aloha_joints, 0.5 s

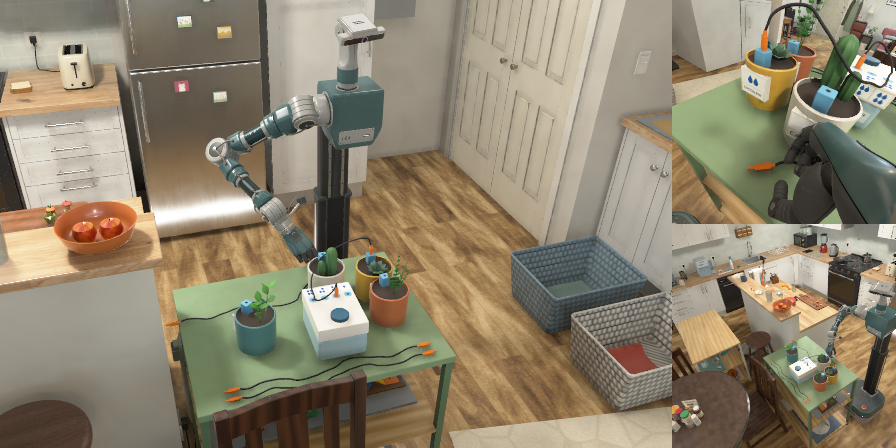R joints -37 55 1 121 67 -35 4, 319 -211 56, -10 41 -91, 97 25 1, 11, tips 17 28 107, 17 66 108, 7 43 74, -10 40 66, -22 39 60. Torso joints 846. Base. Camera 2091 -749 1374, -80 28 -54, 32 95 2
[-0.640, 0.952, 0.020, 2.105, 1.163, -0.602, 0.070, 0.12, 0.017, 0.028, 0.107, 0.017, 0.066, 0.108, 0.007, 0.043, 0.074, -0.010, 0.040, 0.066, -0.022, 0.039, 0.060, 0.846, 0.000, 0.000, 0.000]

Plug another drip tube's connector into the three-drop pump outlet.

[-0.496, 0.918, -0.200, 1.984, 1.302, -0.436, -0.335, 0.10, 0.017, 0.029, 0.107, 0.017, 0.065, 0.108, 0.007, 0.043, 0.074, -0.010, 0.041, 0.065, -0.021, 0.039, 0.060, 0.846, 0.000, 0.000, 0.000]
